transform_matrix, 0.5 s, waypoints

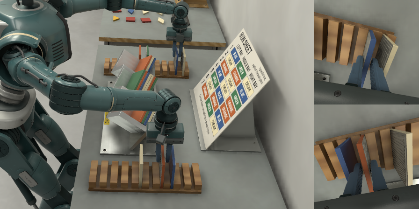R 491 -364 95, 1 0 -100, -100 -1 -1, 18. L 588 377 95, -1 -1 -100, 100 1 -1, 15. Base. Camera 376 -1442 982, 6 84 -54, 100 -3 7
right matrix: 0.013 -1.000 0.009 0.491 -1.000 -0.013 -0.002 -0.364 0.002 -0.009 -1.000 0.095; gripper: 0.018
left matrix: -0.013 1.000 -0.006 0.588 1.000 0.013 -0.006 0.377 -0.006 -0.006 -1.000 0.095; gripper: 0.015
base: 0.000 0.000 0.000

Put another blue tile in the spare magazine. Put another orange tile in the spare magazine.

right matrix: 0.013 -1.000 0.009 0.491 -1.000 -0.013 -0.002 -0.364 0.002 -0.009 -1.000 0.101; gripper: 0.000
left matrix: -0.013 1.000 -0.006 0.588 1.000 0.013 -0.006 0.376 -0.006 -0.006 -1.000 0.101; gripper: 0.000
